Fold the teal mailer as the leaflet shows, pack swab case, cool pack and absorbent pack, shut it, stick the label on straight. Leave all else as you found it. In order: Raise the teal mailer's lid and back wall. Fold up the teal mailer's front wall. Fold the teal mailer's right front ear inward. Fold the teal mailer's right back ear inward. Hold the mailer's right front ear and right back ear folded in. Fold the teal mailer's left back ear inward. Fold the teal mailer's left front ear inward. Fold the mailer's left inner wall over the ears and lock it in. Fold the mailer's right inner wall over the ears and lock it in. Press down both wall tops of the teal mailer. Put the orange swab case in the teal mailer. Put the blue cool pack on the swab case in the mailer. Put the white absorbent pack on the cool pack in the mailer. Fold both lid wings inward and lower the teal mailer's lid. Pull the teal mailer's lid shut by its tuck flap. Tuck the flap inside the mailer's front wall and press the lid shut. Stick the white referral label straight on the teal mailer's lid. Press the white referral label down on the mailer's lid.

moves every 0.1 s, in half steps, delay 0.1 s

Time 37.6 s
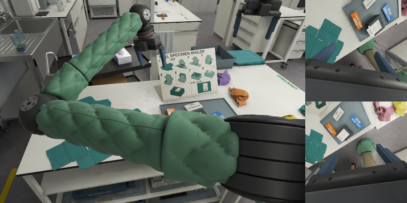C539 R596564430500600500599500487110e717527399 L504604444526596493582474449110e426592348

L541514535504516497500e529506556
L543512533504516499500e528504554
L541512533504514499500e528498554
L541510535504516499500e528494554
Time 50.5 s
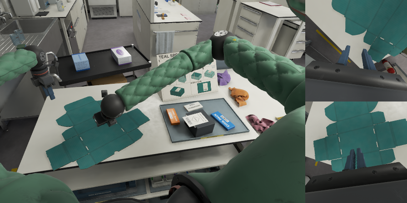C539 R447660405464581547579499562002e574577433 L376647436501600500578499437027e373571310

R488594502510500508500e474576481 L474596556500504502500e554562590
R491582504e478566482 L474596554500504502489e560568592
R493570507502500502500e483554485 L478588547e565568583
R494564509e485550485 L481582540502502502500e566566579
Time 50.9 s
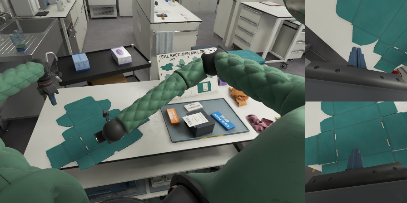C539 R443683405459575553579500562000e569594429 L369670450501600499576499435000e384584328

R497550505e487538486 L487572527e560560570
R500536500e490530490 L491564516
R502522500e495522493 L494556509
R500522502e492524491 L497552507
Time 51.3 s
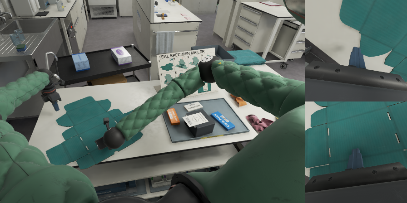C539 R442692406459574553579500562000e568598428 L366684455501600500576499435000e389591334

R500524502e493518493 L499532504
hold
hold
hold
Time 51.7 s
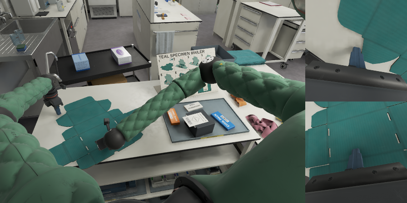C539 R442692406458573554579500562000e567599428 L366691456501600500576500435000e393596338

L504502499
L506508499
L507510497
L506506497
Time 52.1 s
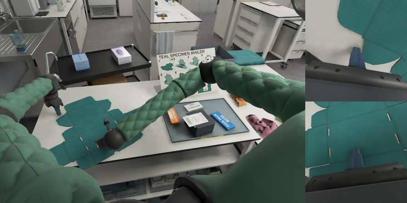C539 R442692406458573554579499562000e567599428 L366693456501600500576500435000e394597338

L507500495
L511498494
L513498492
L513498492
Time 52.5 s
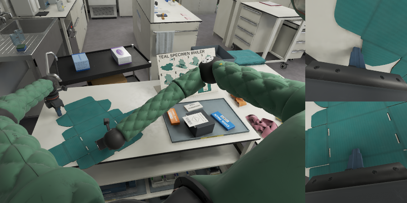C539 R442692406458573554579499562000e567599428 L367694455500600500576500435000e393597337

hold
hold
L507488497513500492500
L507478495527500483500
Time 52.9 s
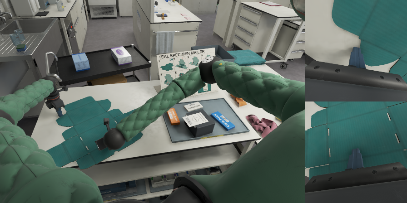C539 R442692406459573554579499562000e567599428 L368694455500600501576500435000e392597336

L507474493541500472500
L509476492550502464500e460538418
L509478494554498461500
L511476494547492460500
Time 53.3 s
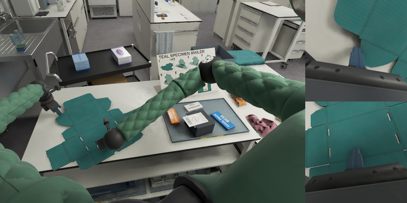C539 R442692406459573554579499562000e567599428 L368690455516595527576505436000e382600320

L511476492518476458500
L511474492487464454500
L511464492471474453500
L513456492469490455500
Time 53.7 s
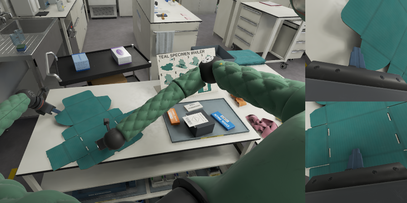C539 R442692406459574554579499562000e568599428 L369685453537582544587486452000e380606311

L514444487477498464500e524490552
L512440486485500476500e512484530
L506456489e508490519
L503480493
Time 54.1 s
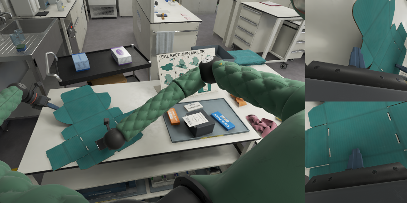C539 R442692406459574554579500562000e567599428 L371676451553577534582462458000e381603314

hold
hold
R501520504 L512468488502502498500
R501516504 L523438473503502495500
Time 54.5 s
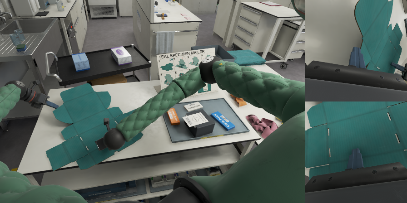C539 R442692406459573554579499562000e567599428 L371674451554577533582461458000e380603314

R499514504 L533418457504504497500
L539420448504506501500e469470445
R499512504502500502500 L546424440507508503500e468466441
R501512504505500505500 L551434437507508503500
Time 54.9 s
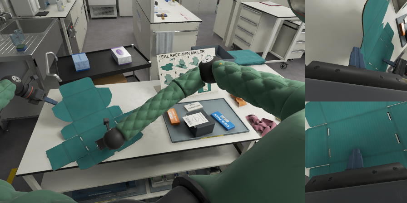C539 R442692406459574553579499562000e568599428 L376660444556576534580461455000e373597302

R501512504505500505500 L559446434506506499500
R501510504505500505500 L564456431505502495500
R501510504507500505500 L568468428503502493500
R501510504507500505500 L569476424e486490436
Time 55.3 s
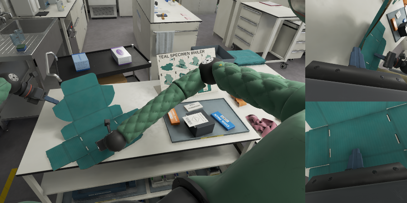C539 R442692406456570557579499562000e568600428 L387649430557574536579464450000e367592285

R504510499503500504500 L571488422e488488439
L570496418500500500500
L568508420
L563520425
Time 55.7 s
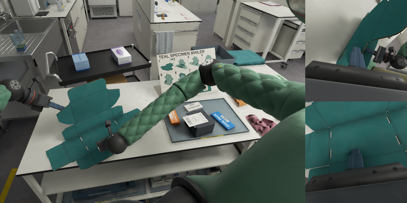C539 R442691407454566559579500562000e568601427 L401646414558573536578463450000e364589268

L556538441495502493500
L549556458487502486500e504524501
L542570484482504481500e508536533
L537576501480504481500e512546553
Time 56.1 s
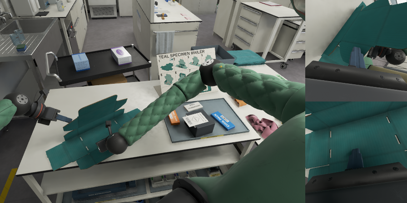C539 R442691406454566559579500562000e569602427 L412654401561572533576458451000e363591260

L534580518483504485500e514548564
L529578525488504492500
L517570525494504499500
L508558521496502503500
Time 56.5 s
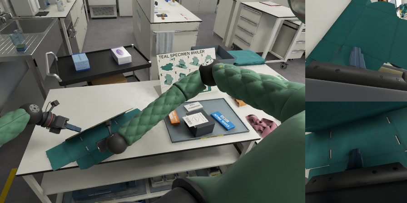C539 R441691407454566559579500562000e568602427 L419670404570568523570444455000e366599270

L503540514
R504512499 L502524510498500502500
L500506502
L499482496500500502500
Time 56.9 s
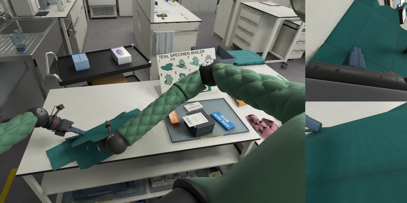C539 R442691406454566559579500562000e568602427 L419678407570569521569444455000e368603275

L492442487504498499500e491474483
L480404481506496501500
L458382492514496510500
L441382509520496519500
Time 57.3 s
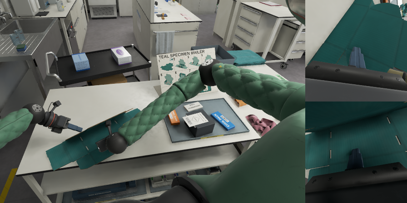C539 R441691407453566559579500562000e568602427 L417669406569568523570444455000e366598271

L430402538520496521500
L426426563517498517500e500480535
L429464578510500510500e507494570
L434494584
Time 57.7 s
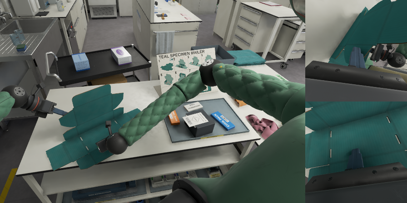C539 R442691406454566559579500562000e569602427 L403649412560572534577460450000e364590268

L443516578
L453522564
L463524550
L472520536
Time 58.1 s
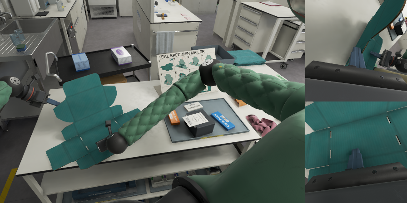C539 R441691407453566559579500562000e568602427 L390651428559573535577462449000e367593283

L487512519
L497502507
hold
hold
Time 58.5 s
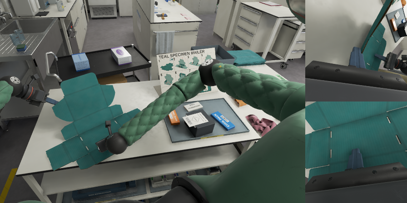C539 R441691406453566559579500562000e568602427 L386654433559573536577462449000e368595288

hold
hold
L504496499
hold
L504494499
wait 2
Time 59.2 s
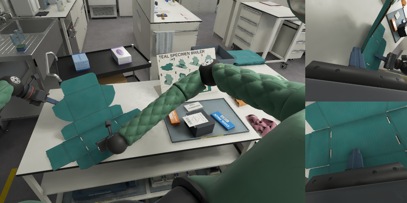C539 R442691407454566559579500562000e568602427 L386653434559573536578462449000e368595288

R506496499497502496500 L464510462501492504500e494498477
R509482494495500493500 L431524426499486506500e485494442
R514468487494492489500 L443534395493478503500e482494414
R521460482493484485500 L493538389487472496500e487498409
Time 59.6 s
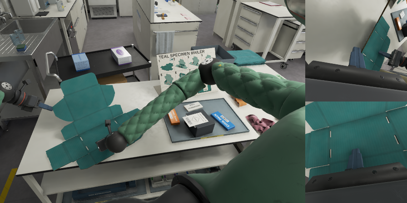C539 R442690406455569558578499562000e568600428 L377657424554574539582464455000e366594280

R531472480494474479500e507440513 L540542391482470491500e490498414
R535486481495466474500e502436512 L570540397479470486500e494496428
R537496483497462472500e500436510 L588544408474466482500e497498442
R535496481495462472500e495438507 L593546430474464481500e500500465
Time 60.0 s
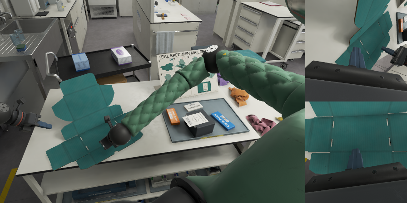C539 R448685402456577546564490576000e571588431 L386666402551576540586454479000e363591259

R535496479494460471500e491434504 L601546475472462481500
R535496479496460470500e486436501 L604540525474462481500
R537496479496460470500e481436497 L613536560474460479500
R539496480494462471500e478436494 L609534571474460479500e506524562
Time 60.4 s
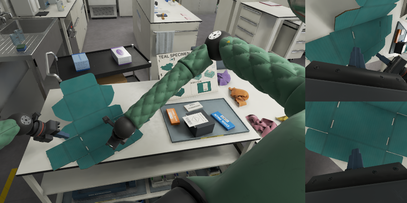C539 R455685398462587533537482591000e571574433 L406676400551576540580441512000e363591257

R539492478495462472500e474434493 L608532575474462479500e518538608
R539494478497462472500 L603534570474466481500e523536610
R541494478497462472500 L583536562481474487500
R539494478494462471500 L553542543491486494500
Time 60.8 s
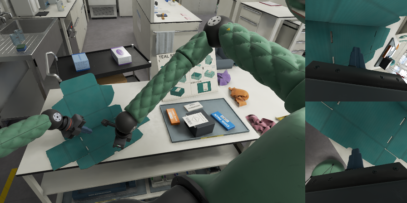C539 R462684394473594521506480598000e568559431 L427683415551576539563436543000e366597277

R537494481494460471500 L527538523498494498500
R534498483495460472500e487492494 L510534508
R527508491493462475500e505532505 L502522500
R518520499489462476500 L506516499
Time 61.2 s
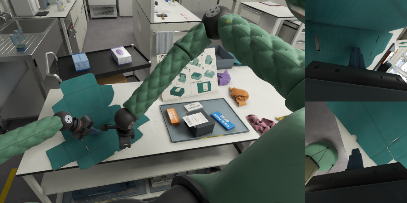C539 R469684391488599511475486596000e564551429 L432692420551577539560436547000e369601285

R508528509486462480500 L506512499
R496532513487466484500 L508516499
R498524509490480492500 L508516499
R499508504
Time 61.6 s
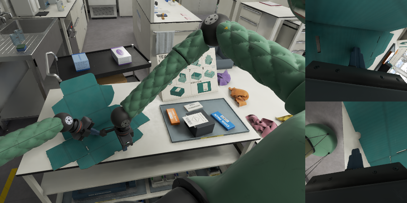C539 R470690392500600501451499587000e564557430 L432692420551576540560435546000e369603286

hold
hold
R500508500
R498516500
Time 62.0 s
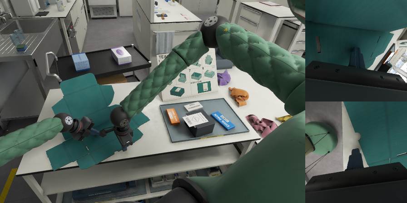C539 R470691393500600500450500587000e564559430 L432692420551576540560435546000e369603285

R498516502502500498500
R498508502
R497502505500500500500
R498498509
